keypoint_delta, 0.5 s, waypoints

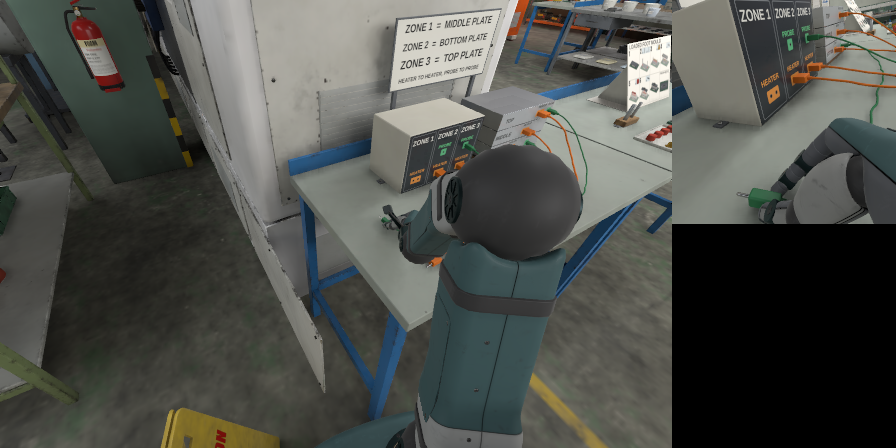R 152 561 627, -49 63 60, 78 1 62, 1, tips 16 36 125, 16 59 126, 6 45 64. Base. Head -15 42. Camera 575, 0 67 74, 100 0 0

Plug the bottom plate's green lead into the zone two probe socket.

R502512491500480520494480514t501510497i501492498m500500501 B500500500 E501499
